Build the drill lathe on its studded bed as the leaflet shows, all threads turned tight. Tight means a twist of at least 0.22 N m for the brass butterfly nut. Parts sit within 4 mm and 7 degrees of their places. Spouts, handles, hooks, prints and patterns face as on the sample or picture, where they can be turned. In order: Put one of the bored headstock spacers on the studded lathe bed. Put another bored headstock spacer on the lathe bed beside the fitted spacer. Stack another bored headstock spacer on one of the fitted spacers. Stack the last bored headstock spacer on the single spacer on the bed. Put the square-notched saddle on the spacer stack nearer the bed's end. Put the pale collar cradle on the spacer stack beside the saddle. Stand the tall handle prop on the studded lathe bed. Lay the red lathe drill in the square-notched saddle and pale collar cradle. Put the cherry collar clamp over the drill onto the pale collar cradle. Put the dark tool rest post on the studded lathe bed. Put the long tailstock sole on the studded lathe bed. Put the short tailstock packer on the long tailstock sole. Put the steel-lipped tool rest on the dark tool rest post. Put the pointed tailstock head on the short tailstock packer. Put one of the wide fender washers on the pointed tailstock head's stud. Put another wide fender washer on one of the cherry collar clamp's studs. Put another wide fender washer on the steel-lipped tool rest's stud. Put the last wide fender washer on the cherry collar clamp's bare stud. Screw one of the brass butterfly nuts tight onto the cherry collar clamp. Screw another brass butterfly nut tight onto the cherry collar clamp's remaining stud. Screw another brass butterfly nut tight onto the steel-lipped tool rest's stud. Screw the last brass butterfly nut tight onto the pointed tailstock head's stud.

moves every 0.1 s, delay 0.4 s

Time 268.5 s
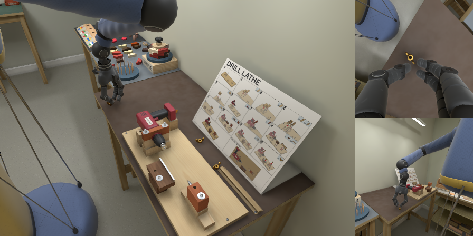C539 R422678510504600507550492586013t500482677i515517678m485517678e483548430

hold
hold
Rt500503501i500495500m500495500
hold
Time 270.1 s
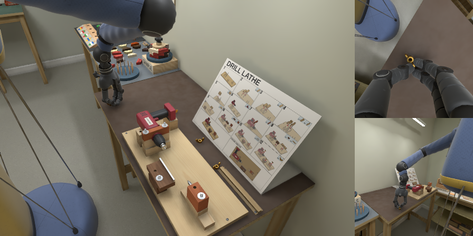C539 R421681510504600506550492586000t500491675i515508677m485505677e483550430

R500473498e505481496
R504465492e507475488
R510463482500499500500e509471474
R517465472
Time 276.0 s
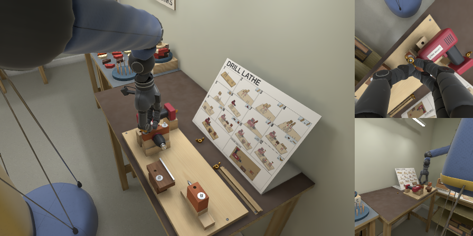C539 R475646422502600508533492594002t500487675i515513678m485510677e455517319

R492499525t500502501m500504500
R504498529t500508501m500501500
R517499522t500509500
R526499510500500499500t500508499
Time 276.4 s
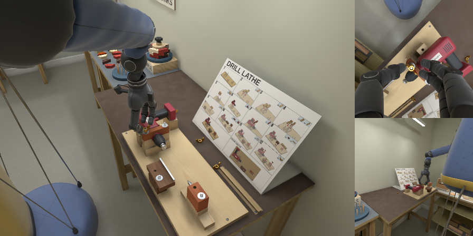C539 R469646427502600508533492594040t500464676i515526678m485527678e458516322

R525498492500500499500t500507499
R518498479e487497482
R502499472
R487499475t500498501
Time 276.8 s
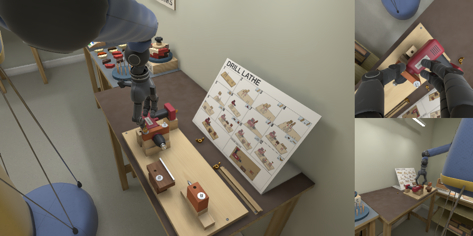C539 R475646434502600507533492594033t500472677i515527678m485527678e464516330

R475500485t500496501
R471499499t500494501
R475499516t500494501
R486499527t500496501
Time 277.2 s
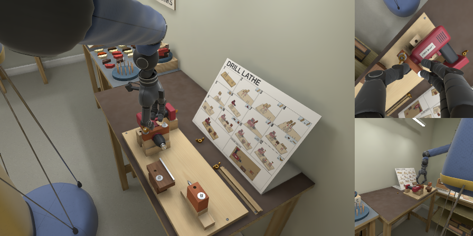C539 R477646424503600508533492594027t500478676i515527678m485527678e458516322

R502499528
R516499522
R524499507t500503499e505495506
R526499492
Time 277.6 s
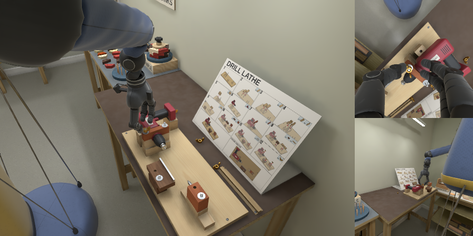C539 R469646431503600507532492594035t500469678i515527678m485527678e460517325

R516498479t500503499
R503499472
R490499475
R482499484
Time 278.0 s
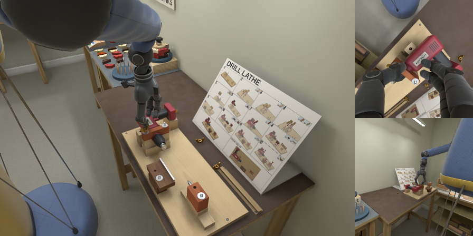C539 R479646432503600507533492594031t500473676i515527678m485527678e463515329

R481499494
R484499501t500497500
R489499503t500497500
R493499503
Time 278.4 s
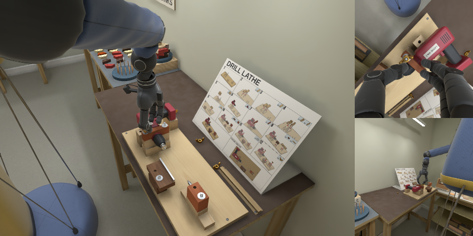C539 R475646423503600508533492594030t500474676i515527678m485527678e457516321

Rt500499500
R497498501t500500501
hold
hold
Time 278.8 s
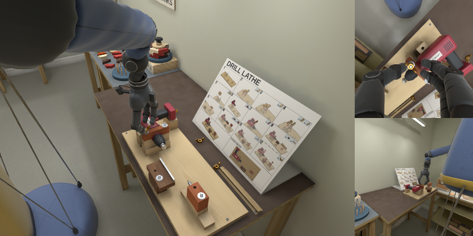C539 R472646424503600507533492594034t500471676i515527678m485527678e456517320

R497498502t500501500
R495498503t500502500
R492499506500498500500
R491499510500497500500
R492499516500495500500t500502499e510498512
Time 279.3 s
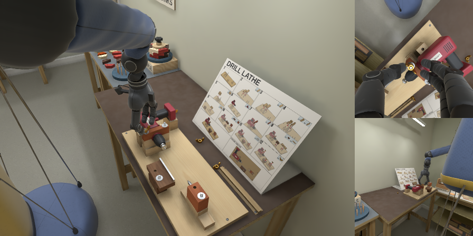C539 R472646424503600507533492594034t500470677i515527678m485527678e457517320

R496499520500493500500t500503499
R507499521500491500500
R517499518500491500500t500504499
R522498505500490500500
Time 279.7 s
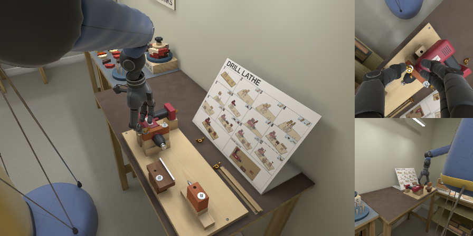C539 R469646427503600508530492595034t500470678i515527678m485527678e459517324

R522499490500489500500t500503499
R512499477501489500500
R498499472501489500500
R482499476500489499500t500496500
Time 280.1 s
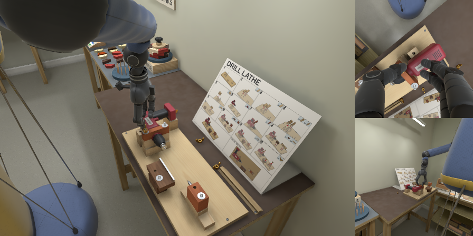C539 R474646435501600507516493599031t500474676i515527678m485527678e464516330

R471499487500489499500t500495501e488499486
R469499503500489500500t500495501
R474499517500489500500t500497501
R487500526500489500500
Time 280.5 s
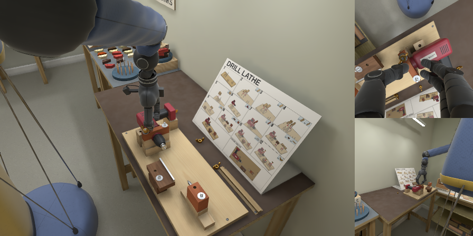C539 R476646426500600508502492600028t500477675i515527678m485527678e458516322

R502501527500489500500
R516501518500489501500t500503500
R524500506500489500500t500503500
R522499492500490500500t500503500
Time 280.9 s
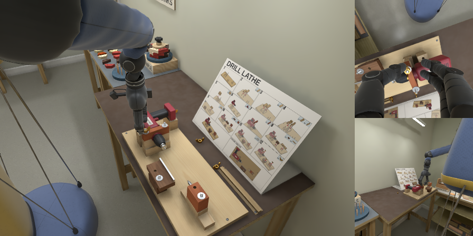C539 R466647430499600508483492598036t500469677i515527678m485527678e461516325

R514499483500490500500
R504499479501491500500t500498500
R497499481501492499500
R492499486500494499500t500497500
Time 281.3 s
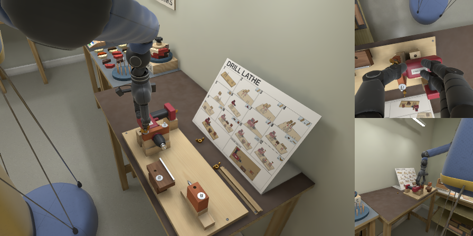C539 R472647434497600507470492595031t500473676i515527678m485527678e464516330

R491499491499496500500t500497501
R491499495499501500500t500497501e496498494
R493499497500506500500e495498493
R494499499500512500500e496501496
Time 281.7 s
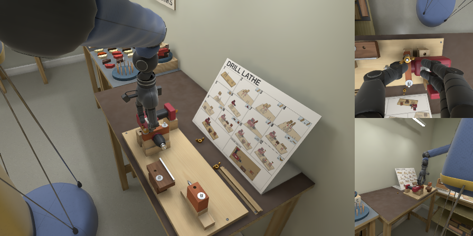C539 R474647426497600508458491591031t500474676i515527678m485527678e459516323

R495499500500517500500e497501496
R496498501500520500500
R497498502500521500500
R497498503500521500500t500501499
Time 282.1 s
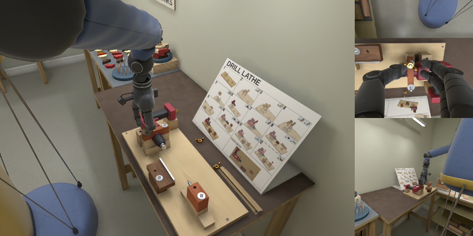C539 R472648424497600508461492592033t500471677i515527678m485527678e458516322

R497498504500520500500
R497498505500520500500t500502499
R497498505500520500500
R497499505500519500500t500504499
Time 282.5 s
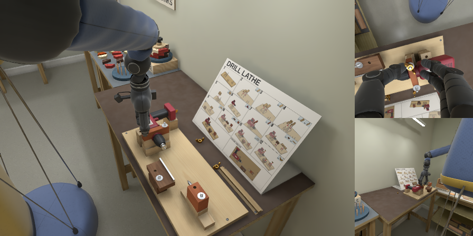C539 R471648424499600508489492599034t500470677i515527678m485527678e457516321

R497499506500516500500t500506499
R496498506500512500500t500507499
R496498506500509500500
Rt500509498
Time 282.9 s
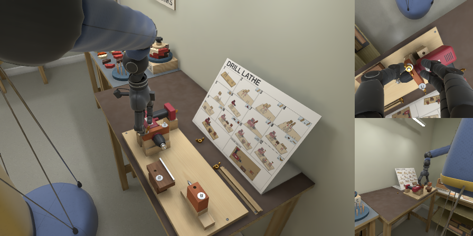C539 R471648425501600508517492598036t500468677i515527678m485527678e458517322

Rt500510498
Rt500511498
Rt500512498
Rt500512497
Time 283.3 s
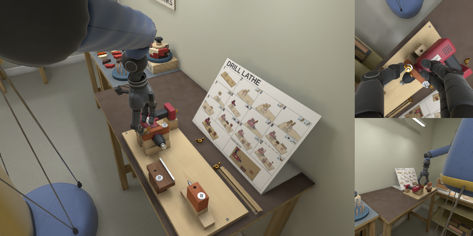C539 R471648426503600507532493595037t500467677i515527678m485527678e459517323

Rt500513497
R496499506501504500500t500513497
R497499506501508500500t500514496e500499501
R497498508501511500500e501499502
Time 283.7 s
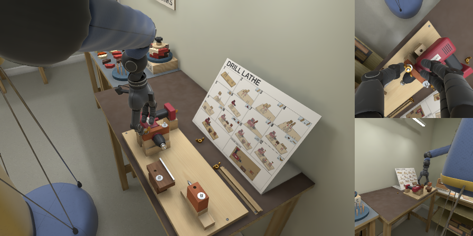C539 R471648426503600507532493595036t500468678i515527678m485527678e459517323

R498498509501513500500t500514496e502499503
R498499509501512500500t500515496
R498498509501509500500
R498498509501506500500t500516495
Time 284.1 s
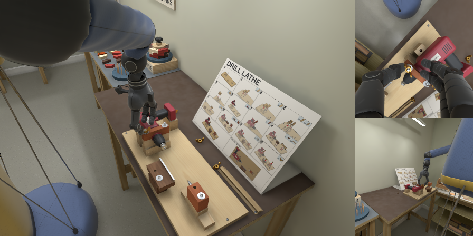C539 R471648426503600506538493592035t500469677i515527678m485527678e459517324

Rt500517495
Rt500518495
hold
Rt500519494
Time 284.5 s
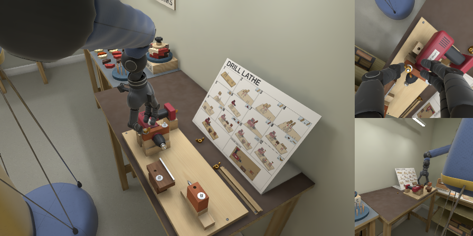C539 R472648427504600506550493586036t500469677i515527678m485527678e460516325

R497498505t500520494
R498498500
R499496496t500520494
R500494494
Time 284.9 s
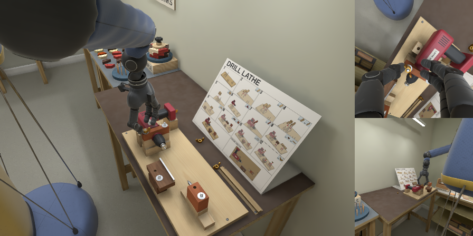C539 R472648427504600505551493586036t500469677i515527678m485527678e461516326

R501492496
R501489499t500509497i500498500m500498500
R502483502t500501500
R503476503t500498501
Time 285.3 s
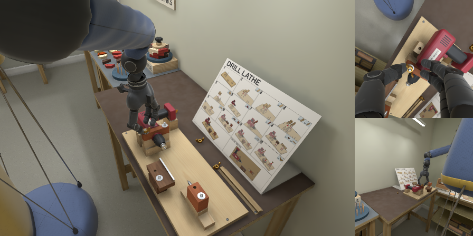C539 R471648425504600506551493586028t500476676i515527678m485527678e458516322

R511476505501499497500t500495503
R522480508502498493500t500500501i500498499m500497499
R535487512502497490500t500498501i500496500m500496500
R545493515502496488500t500501501m500496500e505498505
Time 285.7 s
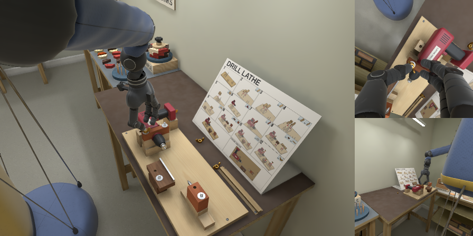C539 R473641424504600507551492585020t500483674i515525678m485525678e456515320

R550498518503496487500i500497501m500497501e506498506
R551500518503496486500i500496501m500496501e505502505
R549508517503496485500i500496500m500496500e505504507
R547517516503497486500t500503499i500498499m500498499
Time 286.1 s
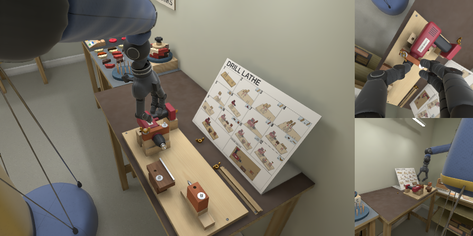C539 R487636428516598510547484587019t500481676i515522678m485522678e457514320

R544527515503497487500t500501500i500498500m500498500
R541534514503497487500t500499500
R537538512502497488500t500499500
R532541511502497489500t500499500m500499500e510520517
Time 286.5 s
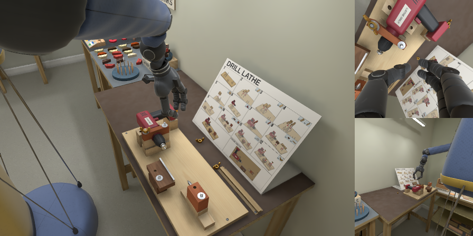C539 R508639436533593515538473588014t500482677i515518678m485518678e460515325

R524542509502498491500e510519516
R514540505502499494500e508519516
R505534502
R500528500
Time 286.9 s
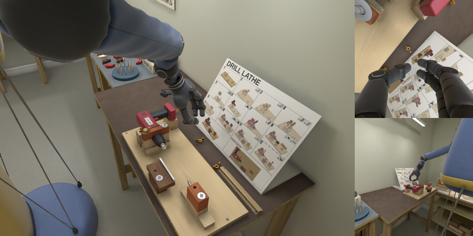C539 R524653440545588518531466589013t500482676i515518678m485518678e465522332

R498518501
R498510501
hold
R498500500
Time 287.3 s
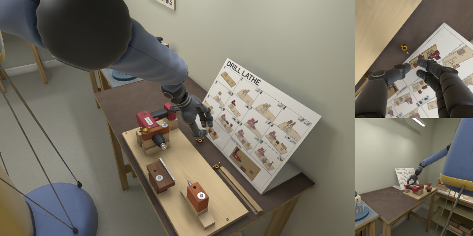C539 R530670442550584520527463589013t500482676i515517678m485517678e468528338

hold
hold
R499501499
R499505499
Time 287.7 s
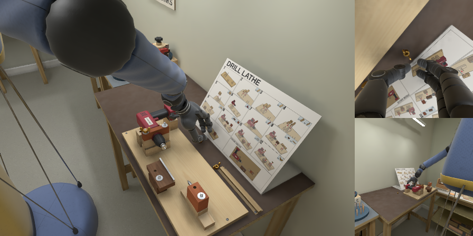C539 R530673442550584520527463589013t500482676i515517678m485517678e468530339

R498509499
R499512500500500499500
R499512500e504505508
R498510500e504505509
R498505501e502504505
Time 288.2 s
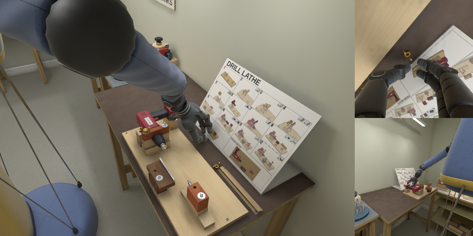C539 R530676442550584520527463589013t500482676i515517678m485517678e469531340

R498504500
Rt500502502i500494500m500494500
Rt500501502
Rt500501502
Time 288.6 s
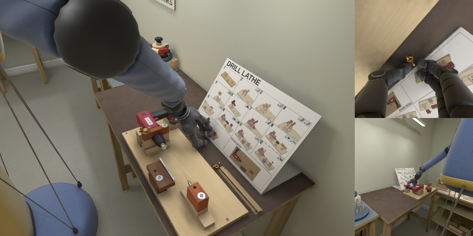C539 R530679442551584520527463589011t500484675i515517678m485517678e470533342

Rt500502502i500494500m500494500
Rt500502502i500494500m500494500
Rt500502502
Rt500499500i500498499m500498499
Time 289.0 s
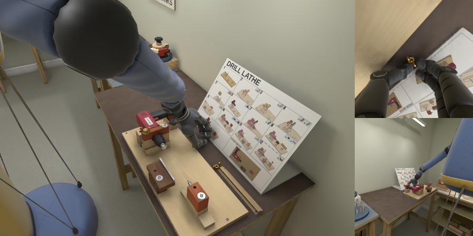C539 R530680442551584520527463589002t500489675i515513678m485513678e470533342

Rt500501498i500496497m500498498
Rt500504497i500494496m500496497
Ri500494497
R498500500i500493498
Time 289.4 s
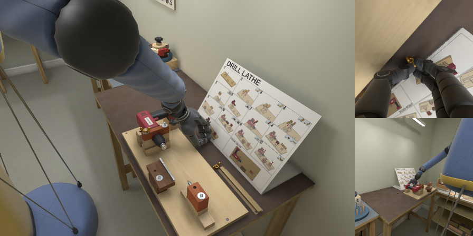C539 R530680442551584520527462589000t500492676i515510679m485507679e470533342

R498497500i500494498m500497499
R498493500
R498484500t500503499i500495498m500498499
R497473499t500501500i500497499m500500501
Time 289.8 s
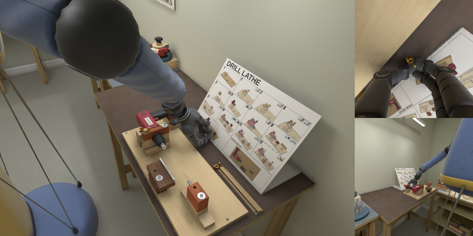C539 R530680442551584520527462589000t500492675i515509678m485506677e470533342

R491465498t500500501i500498499m500501500
R484462495500501500500e490485481
R475462493501502501500t500502499i500497499m500499499e487484477
R468462490501502501500t500503498e483485472
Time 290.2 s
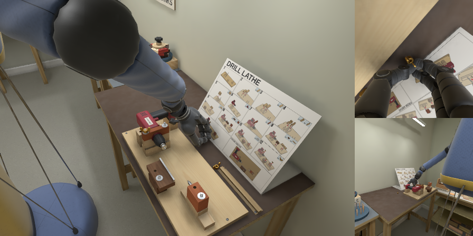C539 R530675442551584520527462589000t500492675i515509678m485506677e468531339

R463462489501502501500t500504498i500496499m500498499e479489468
R460463488502502501500t500504498m500497499e476490468
R460464488502502501500t500505498i500495498e476489470
R461465489502502501500m500497499
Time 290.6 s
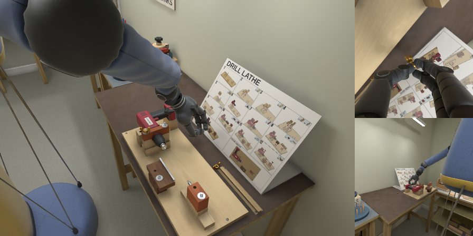C539 R521659439551584520529462588000t500492676i515509678m485506677e462524329

R465471490501502501500i500495498m500497499
R471480491
R479490494500501501500t500505498
R486499496
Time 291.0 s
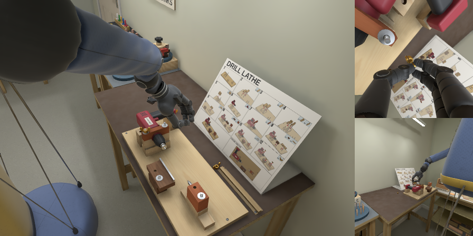C539 R505645433551584521531459586000t500492675i515508678m485506677e453520316

R492504499t500503499i500497499m500499500
R496505500t500501500i500498500m500500501
R498504501
R499502500
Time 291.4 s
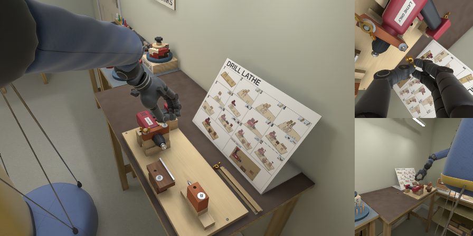C539 R496640431550584521533459585000t500492675i515508678m485505677e448519311

Rt500503499i500497499m500499499
hold
hold
hold
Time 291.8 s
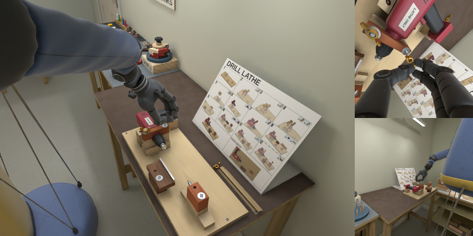C539 R495642430550584521533459585000t500491676i515509679m485506678e448520311

hold
hold
R498499502501499502500
R497500502502498505500
R497501502502497507500
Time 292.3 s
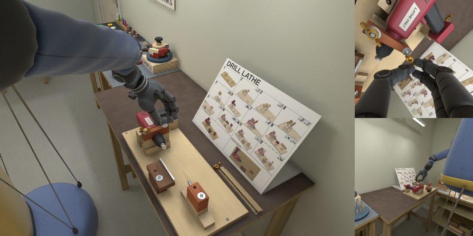C539 R495642430550584521533459585000t500492676i515509679m485506677e448520311

R497501502501497507500
R498502502501498505500
R498504502
R498505501
R498505501
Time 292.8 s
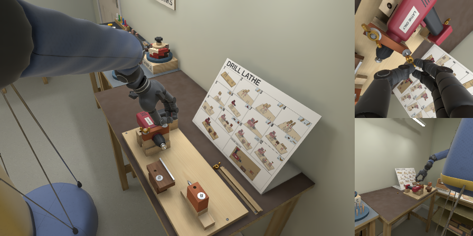C539 R494643431542587524534460585000t500492676i515509679m485506677e447519311

R499504500
R498502500
R498500500
R499500500t500503499i500497499m500498500
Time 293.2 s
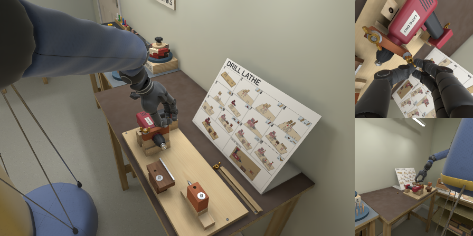C539 R494646431540588525534460585000t500492676i515509679m485506677e448520311

Rt500504498i500496498m500497499
Rt500505498i500495498
Rm500496499
Rt500506497i500494498m500496498
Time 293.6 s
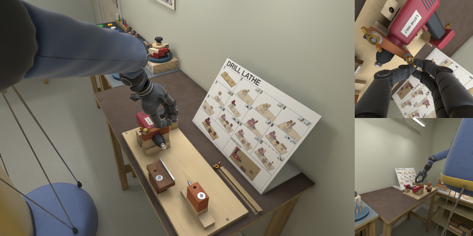C539 R494647431540588525534460585000t500492676i515509679m485506677e448520311

Rt500504498i500495499m500497499
R499499501499500501500t500501499i500498499m500499499
R499498502499500502500t500499500i500501500m500501500
R501498503497499504500t500498500i500502499m500503500
R502497504496499507500t500499500i500501500m500501500
R502496505495499509500t500499500i500502500m500502500e517493517
R502495505494499510500t500496500i500504500m500504500
R501495503494499510500t500486500i500512500m500514501
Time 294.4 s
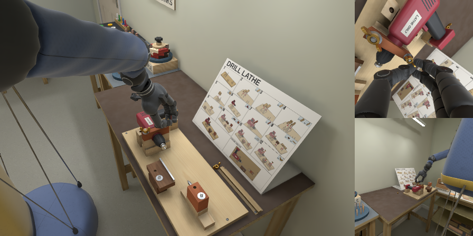C539 R494647431538589525535462586000t500492675i515509679m485506677e450520313

R500496502494499510500t500492500i500504500m500506501
R498497500494498510500t500487500i500509500m500512501
R497496500494498511500t500491501i500509500m500511500
R495497499494498510500
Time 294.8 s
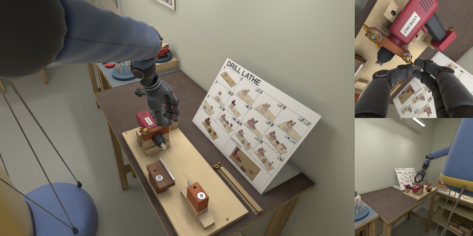C539 R495646433524595518537473589004t500486676i515514678m485511677e456517320

R492498500495499509500
R486498502496499506500t500499500
R483498504498498503500
R482499510
